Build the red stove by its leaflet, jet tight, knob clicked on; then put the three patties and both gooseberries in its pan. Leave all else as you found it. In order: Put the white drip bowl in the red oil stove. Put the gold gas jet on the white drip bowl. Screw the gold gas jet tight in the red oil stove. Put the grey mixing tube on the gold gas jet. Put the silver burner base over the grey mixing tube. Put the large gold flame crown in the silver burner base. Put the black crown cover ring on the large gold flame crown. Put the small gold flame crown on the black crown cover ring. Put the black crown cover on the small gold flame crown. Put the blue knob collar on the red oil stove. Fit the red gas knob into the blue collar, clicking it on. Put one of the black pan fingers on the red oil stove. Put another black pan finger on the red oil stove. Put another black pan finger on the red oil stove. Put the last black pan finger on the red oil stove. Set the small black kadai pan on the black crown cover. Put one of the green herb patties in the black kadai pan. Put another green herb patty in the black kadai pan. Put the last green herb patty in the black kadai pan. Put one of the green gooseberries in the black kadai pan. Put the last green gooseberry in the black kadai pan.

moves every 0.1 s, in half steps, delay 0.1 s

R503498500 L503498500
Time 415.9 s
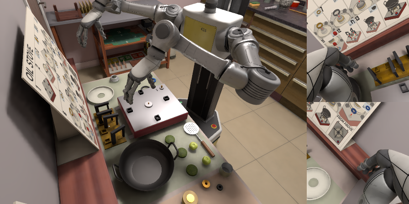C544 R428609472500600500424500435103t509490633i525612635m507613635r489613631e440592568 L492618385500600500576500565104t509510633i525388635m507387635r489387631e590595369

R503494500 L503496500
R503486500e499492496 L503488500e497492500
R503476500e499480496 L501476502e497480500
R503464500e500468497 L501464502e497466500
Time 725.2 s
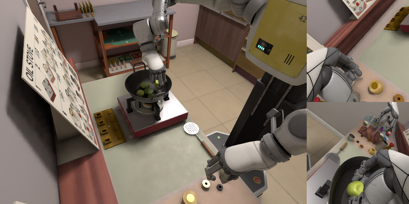C544 R509632414501600500544500410028t515529634i526572636m507574635r489545566e521565517 L556626308500600500600500510054t513484634i525414636m507414636r489456571e646540259

R503510500t499504499
R503502500t499504499
R503500500t499504499
Rt500504499
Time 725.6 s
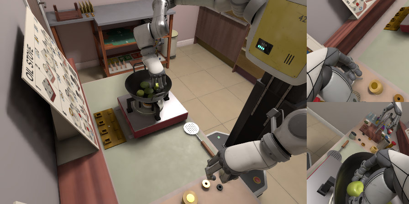C544 R509635414500600500544500410028t515529634i526572636m507574635r489545566e522567517 L556626308500600500600500510054t513484634i525414636m507414636r489456571e646540259

Rt500504499
Rt500504499
Rt500504499
R503498500t500504499
Rt500504499
Rt500504500
R503498500
hold
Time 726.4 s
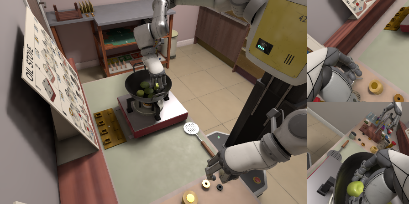C544 R509635414500600500544500410028t515529634i526572635m507574635r489545566e521567517 L556626308500600500600500510054t513484634i525414636m507414636r489456571e646540259

hold
Rt500502500i500499500m500499500
Rt500500499i500499500m500499500
Rt500499500i500501500m500501500
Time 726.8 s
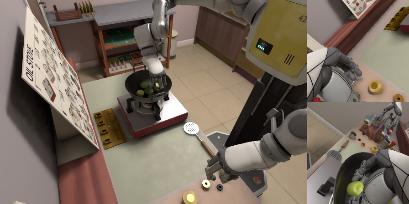C544 R509635414500600500544500410028t515528635i526572636m507574636r489545566e521567517 L556626308500600500600500510054t513484634i525414636m507414636r489456571e646540259

R501496502
R501490502t500499500i500502500m500502500
R503476500t500499500i500502500m500502500
R503448500t499495500i500505500m500505500
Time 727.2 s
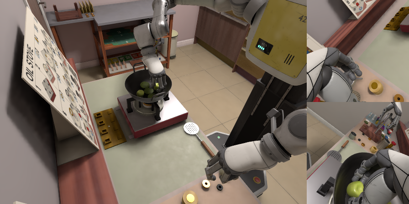C544 R509634414500600500544500410031t515527635i526574636m507575636r489545566e521566517 L556626308500600500600500510054t513484634i525414636m507414636r489456571e646540259

R503422503t499493500i500508500m500507500r500499503
R513410515m500505500r500499504
R525410529r500499504
R537418550
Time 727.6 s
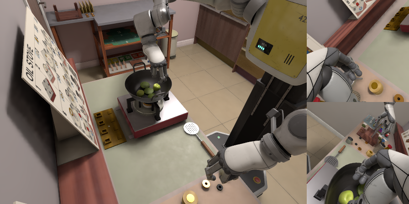C544 R510620415500600500544500410044t514521634i526581636m507582636r489544568e522558519 L556626308500600500600500510054t513484634i525414636m507414636r489456571e646540259

R545428559e547424549
R538446551r500500501
R526466533
R513486515
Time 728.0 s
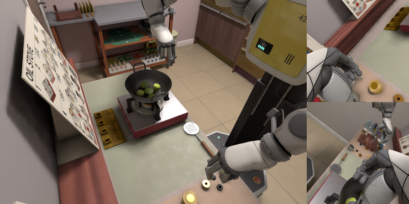C544 R518605426499600500544500410046t513520634i526582636m507582636r489543571e532543529 L556626308499600500600501510054t513484634i525414636m507414636r489456571e646540259

R504496505
hold
hold
hold
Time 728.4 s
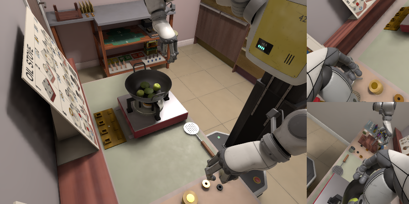C544 R519604427500600500544500410046t513519634i526582636m507582636r489543571e534541530 L556626308500600500600500510054t513484634i525414636m507414636r489456571e646540259

hold
hold
hold
hold
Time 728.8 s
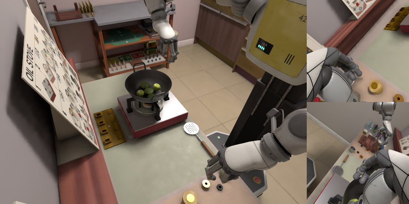C544 R520603428500600500544500410046t513519634i526582636m507582636r489543571e534541530 L556626308499600500600500510054t513484634i525414636m507414636r489456571e646540259

hold
hold
hold
hold
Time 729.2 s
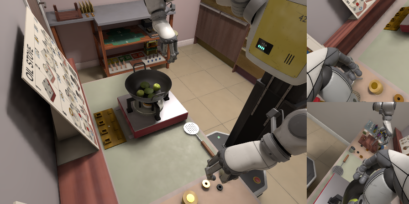C544 R519603428500600500544500410046t513519634i526582636m507582636r489543571e534541530 L556626308500600500600500510054t513484634i525414636m507414636r489456571e646540259

hold
hold
hold
hold
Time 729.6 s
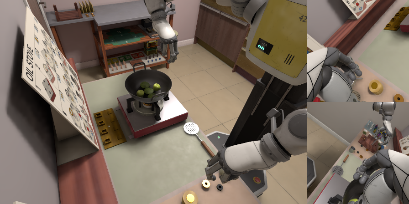C544 R519603428500600500544500410046t513519634i526582636m507582636r489543571e534541530 L556626308500600500600500510054t513484634i525414636m507414636r489456571e646540259

done
